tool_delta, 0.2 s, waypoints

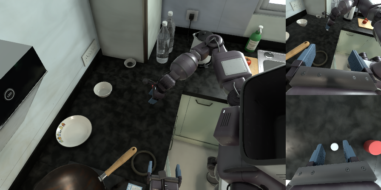R 35 998 739, -48 88 3, 7 0 100, 52. L 63 786 245, 8 30 95, 99 7 -10, 94. Camera 1050, -2 80 61, 100 2 0

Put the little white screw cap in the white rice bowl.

R498501517 L500500500
